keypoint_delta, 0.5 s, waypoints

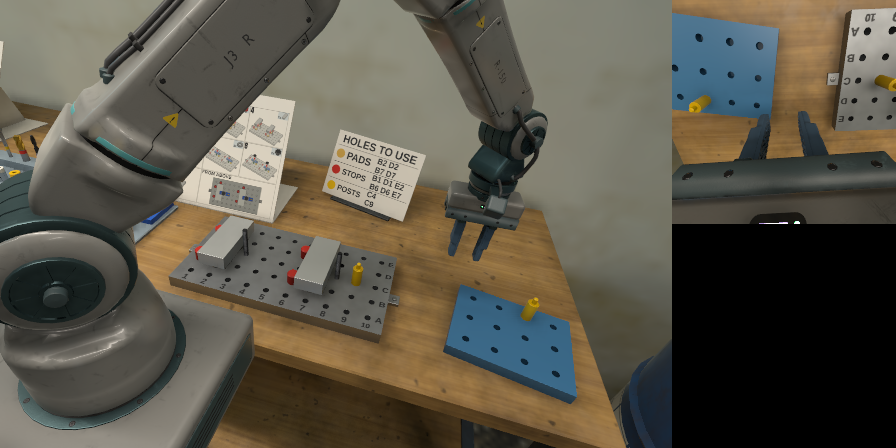R 266 398 506, 0 100 1, -98 0 21, 32. Base. Camera 552, 5 58 81, 100 -9 0

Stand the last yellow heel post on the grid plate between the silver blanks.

R643530474504500502503501498 B500500500
